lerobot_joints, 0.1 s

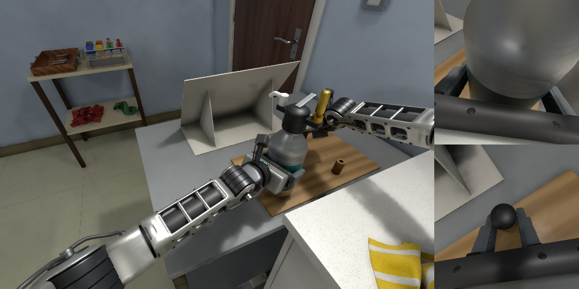R joints 73 59 -93 67 -117 32 37, 620 -479 875, 66 -14 -74, -21 -98 0, 30. L joints 46 -15 -72 59 -153 20 12, 470 -307 898, 43 -84 -34, -89 -46 0, 93. Torso joints 427. Base. Head -15 40. Camera 122 -22 1309, 74 -20 -64, -26 -97 0
{"right_j1.pos": 72.8, "right_j2.pos": 59.0, "right_j3.pos": -93.3, "right_j4.pos": 66.5, "right_j5.pos": -116.8, "right_j6.pos": 32.3, "right_j7.pos": 37.4, "right_grip.pos": 27, "left_j1.pos": 45.6, "left_j2.pos": -15.0, "left_j3.pos": -71.7, "left_j4.pos": 59.1, "left_j5.pos": -152.6, "left_j6.pos": 20.0, "left_j7.pos": 11.7, "left_grip.pos": 85, "t1.pos": 426.6, "forward.pos": 0.0, "left.pos": 0.0, "turn_left.pos": 0.0, "pan.pos": -15.1, "tilt.pos": 40.0}

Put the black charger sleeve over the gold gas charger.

{"right_j1.pos": 77.1, "right_j2.pos": 63.0, "right_j3.pos": -91.5, "right_j4.pos": 72.9, "right_j5.pos": -115.6, "right_j6.pos": 38.3, "right_j7.pos": 35.6, "right_grip.pos": 0, "left_j1.pos": 45.6, "left_j2.pos": -15.0, "left_j3.pos": -71.6, "left_j4.pos": 59.1, "left_j5.pos": -152.8, "left_j6.pos": 19.9, "left_j7.pos": 11.7, "left_grip.pos": 76, "t1.pos": 426.6, "forward.pos": 0.0, "left.pos": 0.0, "turn_left.pos": 0.0, "pan.pos": -15.1, "tilt.pos": 40.0}
